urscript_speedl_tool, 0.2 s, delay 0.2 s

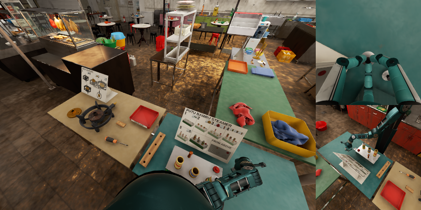R 534 799 167, 28 96 0, -46 14 -88, 11, tips 0 -15 152, 11 7 152, -11 7 151. Base. Camera 870, 0 72 69, 100 0 0

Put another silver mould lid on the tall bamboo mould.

speedl(in_tool([-0.188, -0.026, -0.151, 0.11, -0.08, -0.45]), a=5)
rq_move(255)
set_thumb([0.000, 0.000, 0.000])
set_index([0.000, 0.000, 0.000])
set_middle([0.000, 0.000, 0.000])
set_base([0.000, 0.000, 0.00])
